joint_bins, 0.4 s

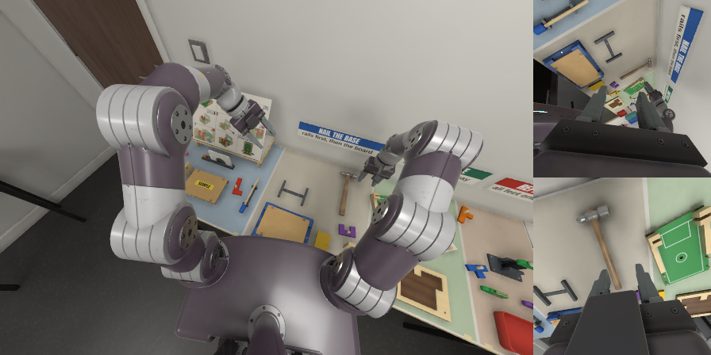R joints 24 35 24 79 0 41 -6, 479 -372 139, 0 0 -100, -30 -96 0, 47. L joints 2 3 28 84 -143 -69 23, 450 72 365, 2 -57 -82, 65 -62 44, 52. Torso joints 698. Base. Camera 15 7 801, 53 8 -84, 14 -99 0

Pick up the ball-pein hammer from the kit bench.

129 126 129 130 128 127 127 128 128 125 128 130 128 128 128 141 128 174 114 147
